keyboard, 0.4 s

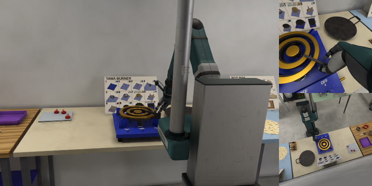R 130 504 1448, -56 83 -1, 54 38 75, 17, tips 15 24 124, 15 69 126, 7 43 73. Base. Camera 1464, 1 26 97, 100 -3 0

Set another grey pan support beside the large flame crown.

> d54 r29 s5 k6 e11 j1
